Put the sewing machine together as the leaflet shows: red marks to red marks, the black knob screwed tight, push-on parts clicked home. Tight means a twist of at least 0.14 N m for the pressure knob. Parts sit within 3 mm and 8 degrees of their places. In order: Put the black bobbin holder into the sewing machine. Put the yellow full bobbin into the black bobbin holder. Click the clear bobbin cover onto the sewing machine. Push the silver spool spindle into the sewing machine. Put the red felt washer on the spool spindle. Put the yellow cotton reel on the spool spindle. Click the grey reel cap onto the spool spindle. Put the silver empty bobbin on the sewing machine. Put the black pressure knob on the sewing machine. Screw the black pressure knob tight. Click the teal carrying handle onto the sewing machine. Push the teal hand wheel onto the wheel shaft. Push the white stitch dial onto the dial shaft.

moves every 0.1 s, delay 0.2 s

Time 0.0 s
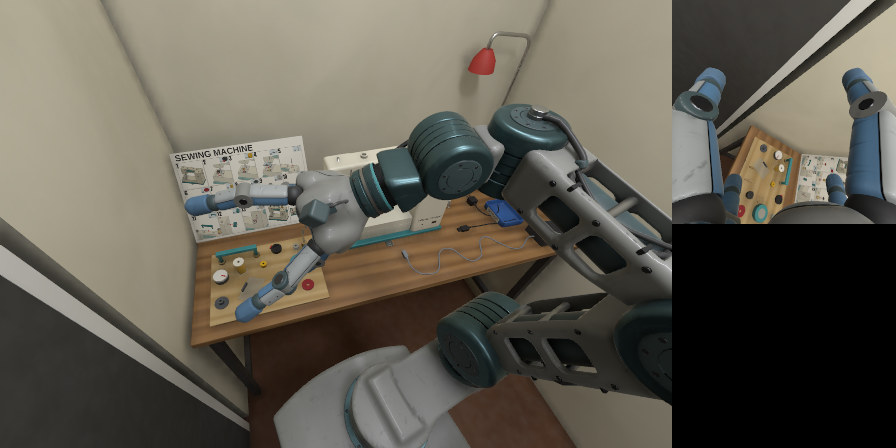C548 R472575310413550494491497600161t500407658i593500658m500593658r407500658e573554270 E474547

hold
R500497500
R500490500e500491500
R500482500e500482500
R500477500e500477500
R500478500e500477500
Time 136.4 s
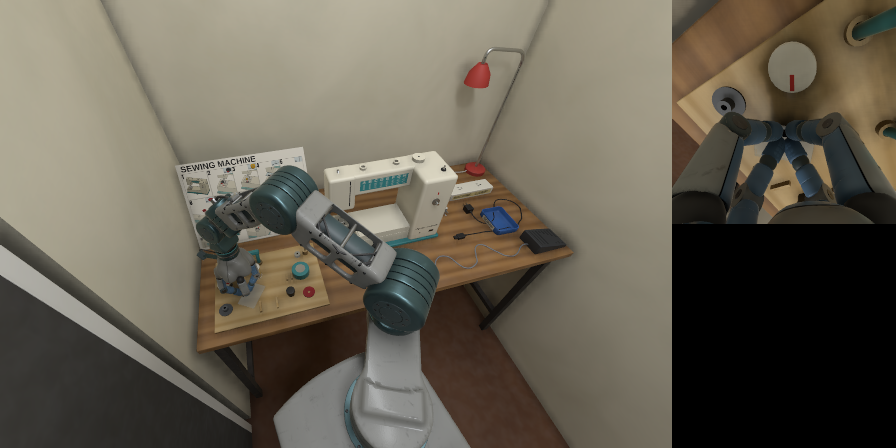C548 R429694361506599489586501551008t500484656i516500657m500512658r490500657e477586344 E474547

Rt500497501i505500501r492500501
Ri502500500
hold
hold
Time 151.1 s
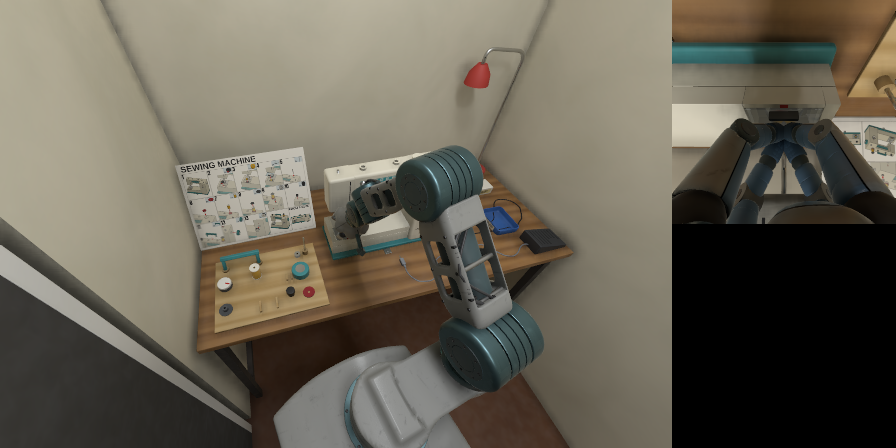C547 R507677411485583554416460538003t500489658i510500659m500511658r489500658e537568334 E474547

R501507500t500520488i471500481m500472481r528500482
R501508500t500523486i467500477m500468477r532500478
R501508500i467500477
hold
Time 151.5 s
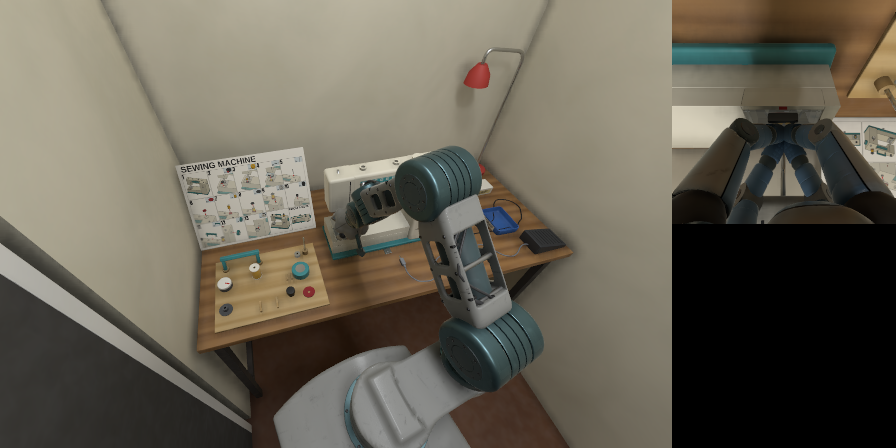C547 R507677411485583554416460538000t500491657i509500658m500510657r490500657e537568334 E474547

Rr531500478
Rt500523486i467500477
Rm500468478
R501506501
R501498501
R502488500i466500477
R503479495i466500476m500468477r532500478
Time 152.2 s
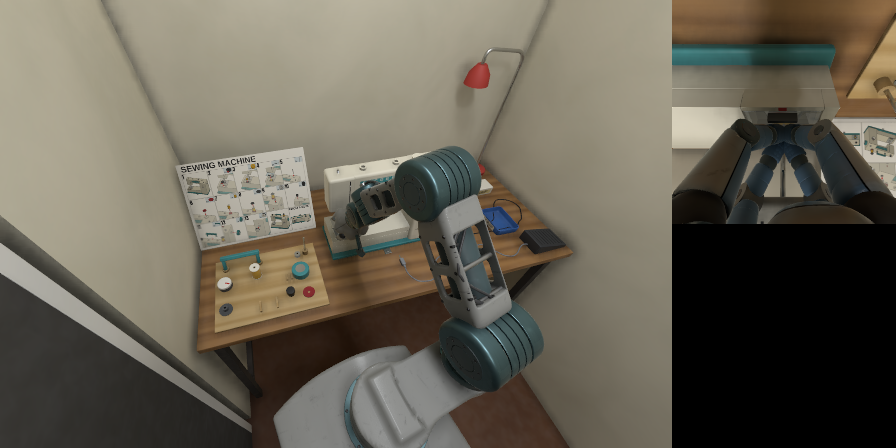C547 R507677410485583554416460538000t500491658i509500658m500509658r491500657e537568334 E474547

R503475487t500522486i467500476r531500478
R502470484498500500500t500515490i476500483m500478484r522500485
R500466484496499499500t500500497i496500494m500496495r504500495
R489460482492497499500t500489500i510500498m500509499r491500499
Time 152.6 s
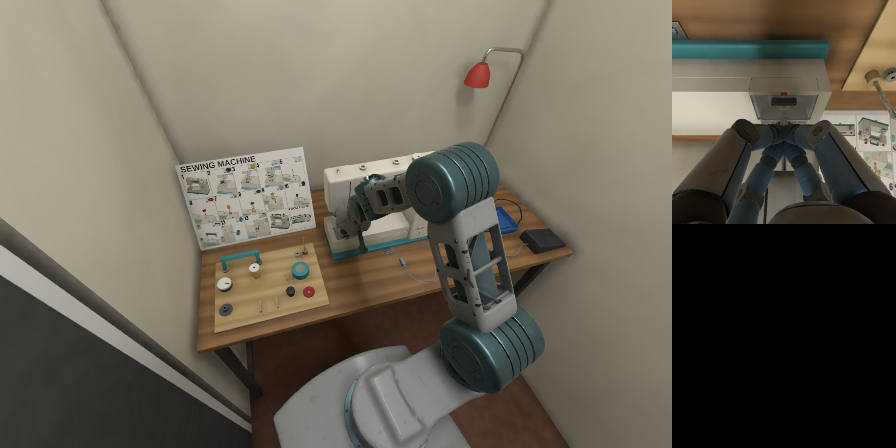C548 R508669407485583554416461538000t500491658i509500659m500509658r491500657e540563329 E474547

R474459481488495498500i511500499m500510500r490500500
R458471483490493498500i509500501e492494495
R448489487492492499500r495500501e481504508
R446508496488492496500t500499500
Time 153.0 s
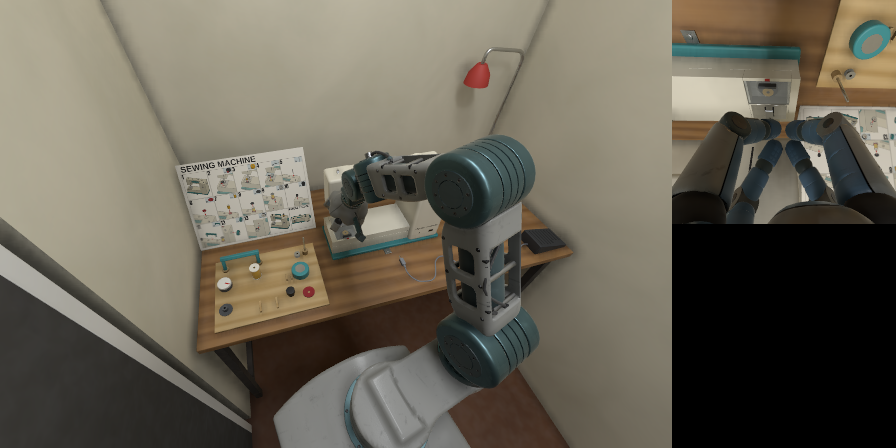C547 R499652398484589542413467537019t500481658i519500657m500519657r482500657e542555319 E474547

R449521505482493491500
R458532512478494488500
R468535512478496488500
R481533509483498491500
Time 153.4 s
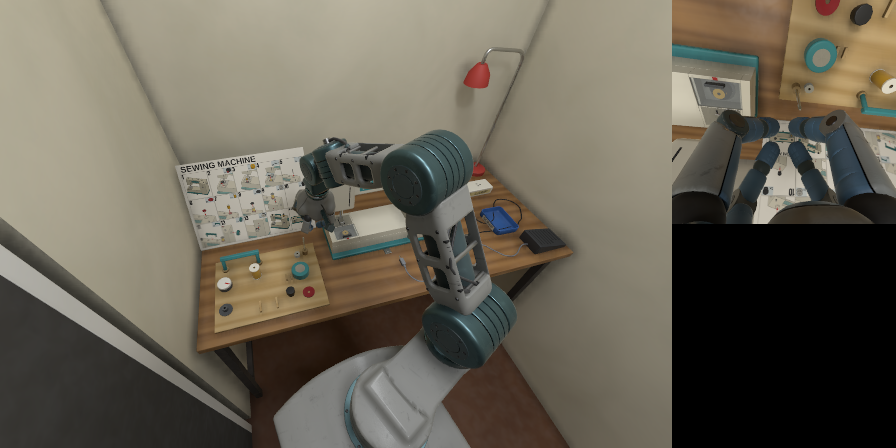C548 R478659398491598517407486534022t500480658i521500658m500520657r480500657e525564336 E474547

R490528506490500495500
R496516502496500498500
R499506501
R500501500
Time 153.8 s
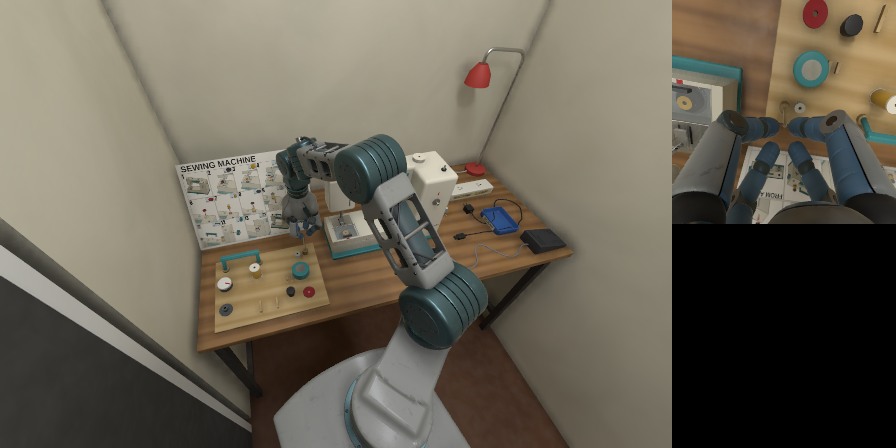C548 R473670400500600500406500534022t500480658i521500658m500520657r479500657e514573349 E474547

hold
R501501500
R500511500
R500521500
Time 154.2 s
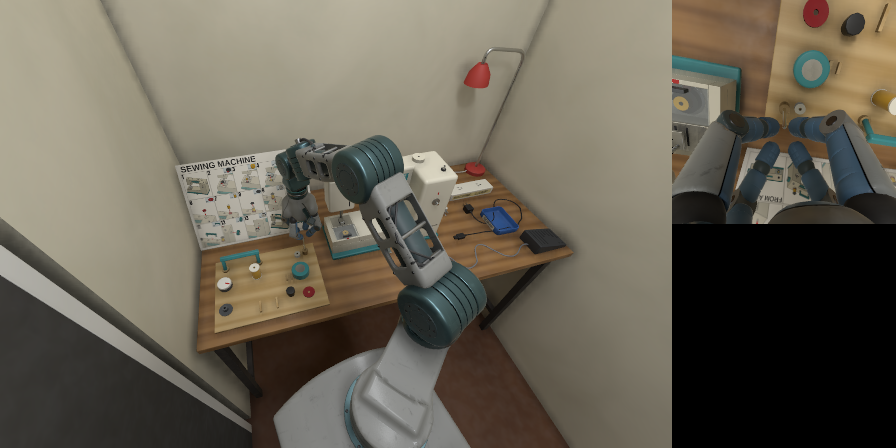C548 R473671401500600500406500533022t500480658i521500658m500520657r479500657e513574350 E474547

R500523500
R500519500
R500516500e499509502
R500515500e499509502
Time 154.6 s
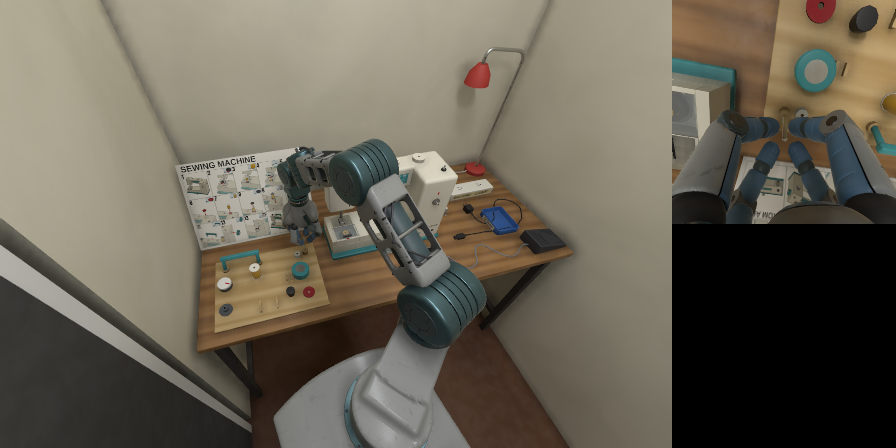C548 R473679401500600500406500533022t500480658i521500658m500520657r479500657e511576352 E474547

R500509500e500507501
Re500502500
hold
hold
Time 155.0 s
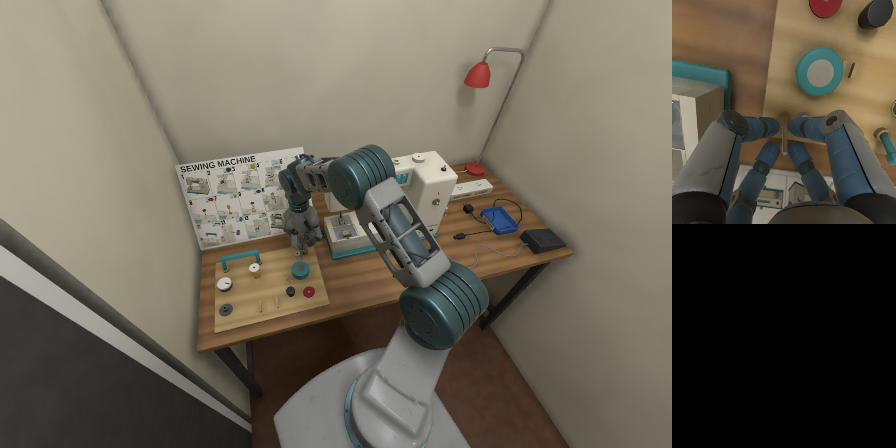C548 R473684401500600500406500533022t500480658i521500658m500520657r479500657e511580353 E474547

hold
Rt500505500i495500500m500495500r505500500
hold
Rt500506500i495500500m500495500r505500500
Rt500506500i495500500m500495500r505500500
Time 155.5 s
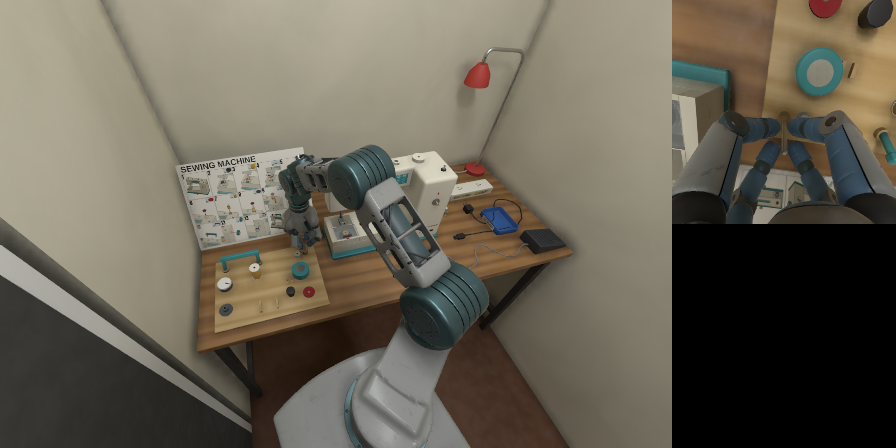C548 R473684401500600500406500533017t500482658i518500658m500518657r482500657e511580353 E474547

Rt500506500i495500500m500495500r505500500
Rt500506500i495500500m500495500r505500500
Rt500506500i494500500m500495500r505500500
Rt500501499i494500499m500499499r506500499
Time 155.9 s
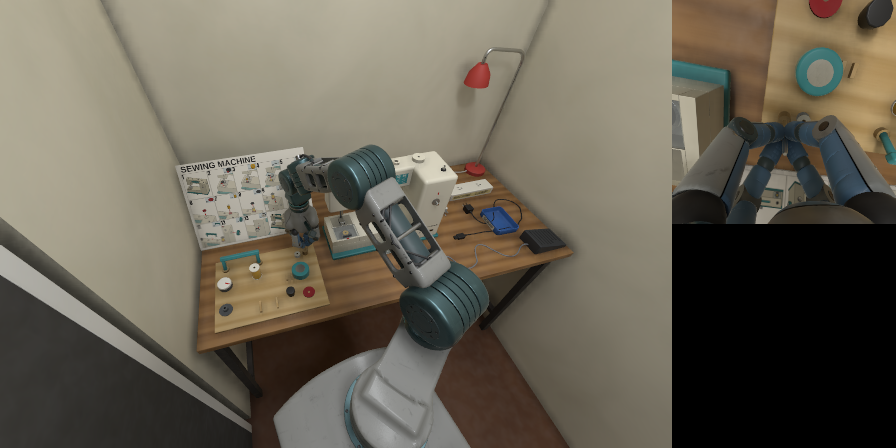C548 R473684401500600500406500533005t500489658i513500658m500513658r487500658e511580353 E474547

Rt500503498i498500499m500497499
Rt500511494i487500492m500485492r512500493
Rt500518490i476500484m500475484r522500485
hold
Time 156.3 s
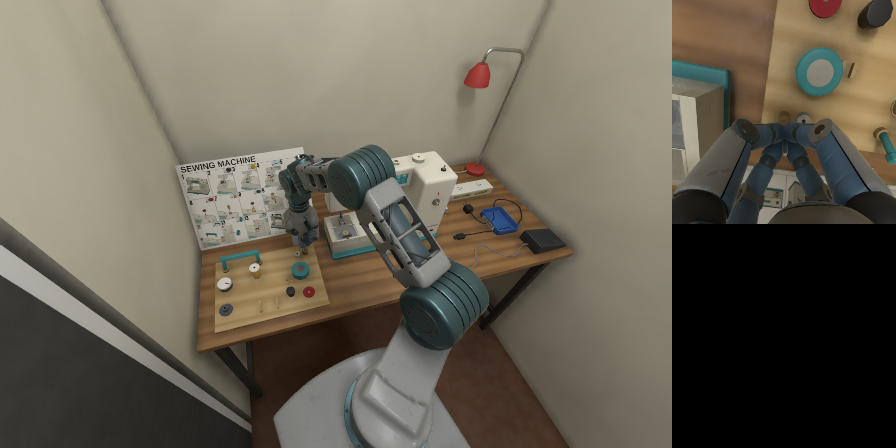C548 R473684401500600500406500533002t500491658i511500658m500512658r490500658e511580353 E474547

Rm500476485r520500487
Rt500515491
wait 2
R500493500
R500485499
R500480499
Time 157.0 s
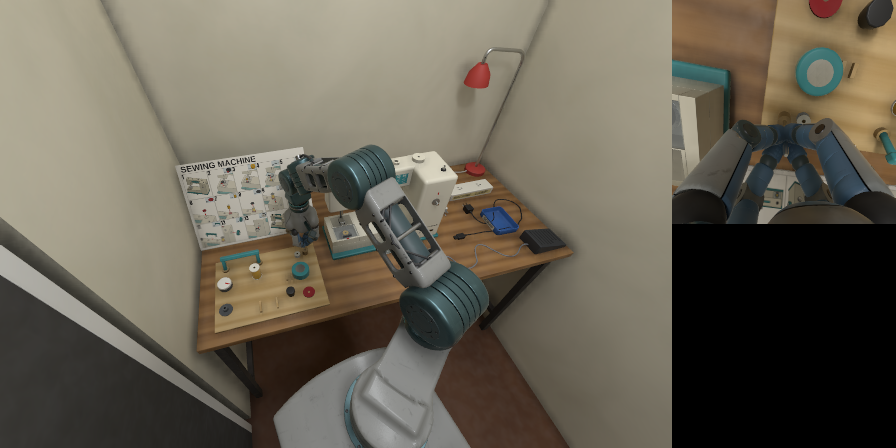C548 R473684401500600500406500533000t500492658i510500658m500511658r491500657e511580353 E474547

R500480499
R500487500
Ri477501485m501475484
hold
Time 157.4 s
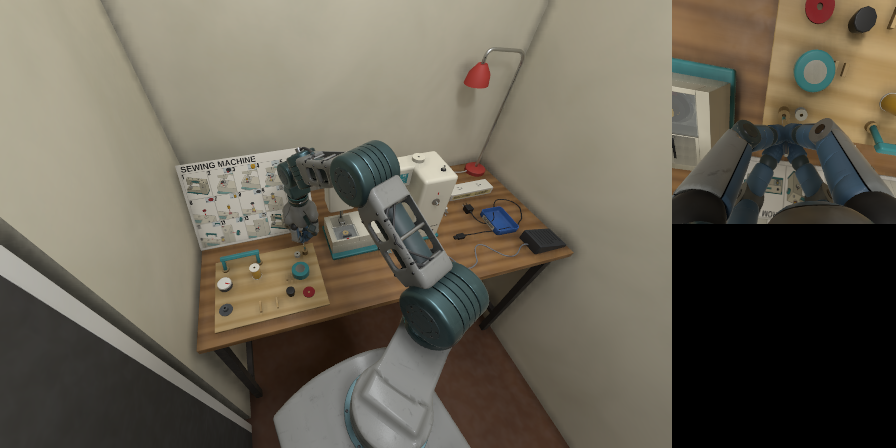C548 R473677400500600500406500533000t500492658i510500658m500511658r491500657e512576351 E474547

hold
R500487500504500502500
R500471499509500503500
R501456497515500505500
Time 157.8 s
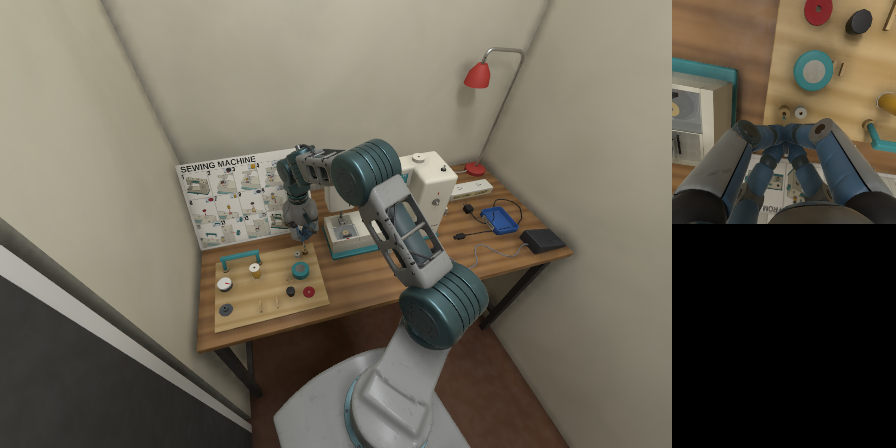C548 R473675400500600500406500533000t500492658i510500658m500511658r491500657e512576351 E474547

R501450496520500506500i475501484m501474483r521501487
R502449496525501507500t500515492i477501485m501475484r519501488
R502450495527501508500t500516491i475501484m501474483r521501487
R501446495526500508500i475501484m501474483r521501487
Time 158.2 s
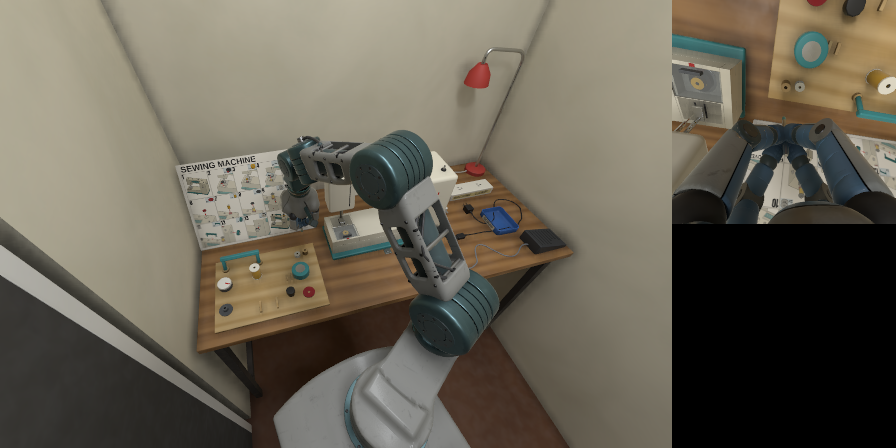C548 R473657400492597525406484531000t500492658i510500658m500511658r491500657e520565338 E474547

R502442495522500507500t501515492i477501485m501475484r519501488e527485460
R502439494514501504500t501516490i474501482m502472481r522501485
R503437493506501502500t501518489i471501480m502470479r525501483
R502438492499500500500t501520487i469501477m502467476r528501480
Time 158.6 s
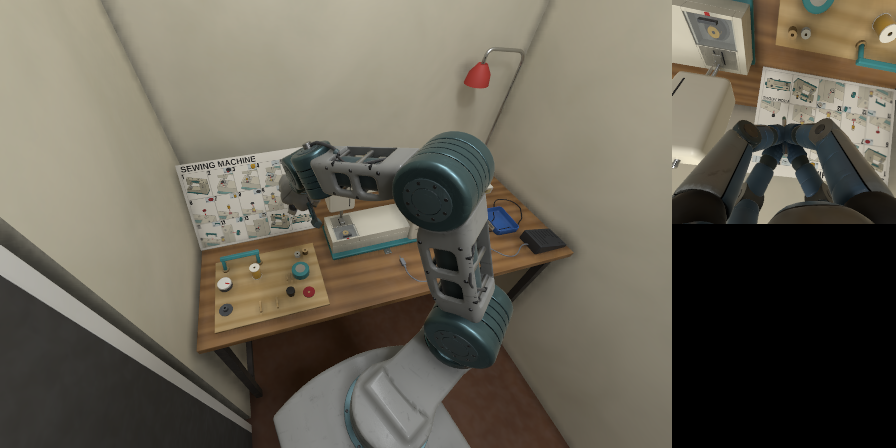C547 R474629399482580558410463523000t500492658i510500657m500511658r491500657e534554316 E474547

R504442490495499500500t501520487i469501477m502467476r527501481
R503453491497498502500t501520487i469501477m502468476r527501480
R502466495501498503500t501520487i469501477m502467476r527501480
R500482498502499502500i469501477m502467476r527501480
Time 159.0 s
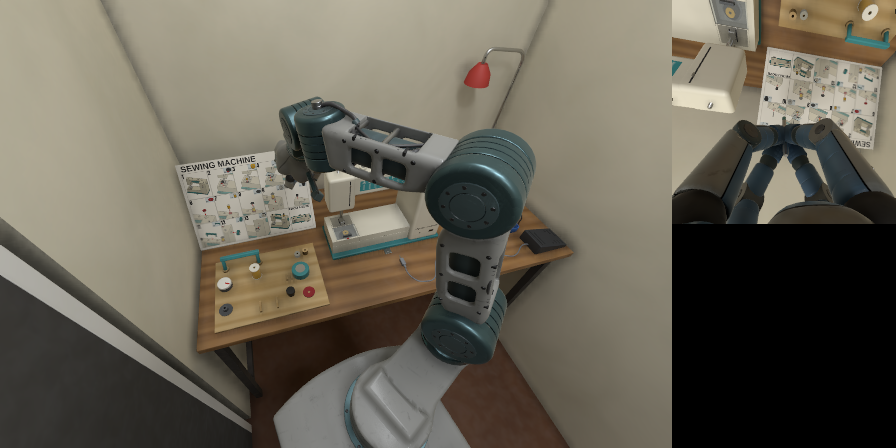C548 R475607395480580556410462522000t500493657i509500657m500511658r491500657e540550312 E474547

Rt501515492i476502484m502474483r520502488
Rt501514492i477502485m502475484r519502488
Rt501514492i477502485m502474483r519502488
Rt501514492i477502485m502474483r519502488
